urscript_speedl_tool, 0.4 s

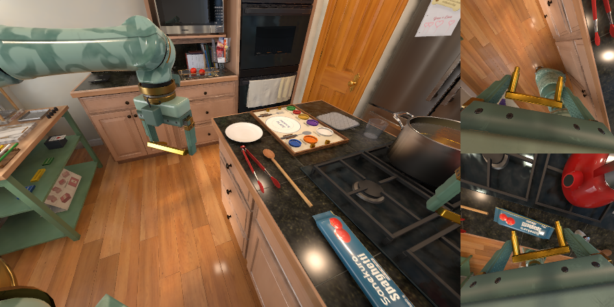R 402 256 140, 0 100 0, 75 0 -66, 103. L -146 254 350, 0 100 -1, 94 0 -35, 103. Base. Head 21 39. Camera 504, 0 63 78, 100 0 0

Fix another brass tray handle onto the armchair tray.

speedl(in_tool([0.000, 0.000, 0.000, 0.00, 0.00, 0.00]), a=5) # right
rq_move(40) # right
speedl(in_tool([0.000, 0.000, 0.000, 0.00, 0.00, 0.00]), a=5) # left
rq_move(40) # left
set_base([0.122, 0.105, -0.048])
set_head([0.00, 0.00])
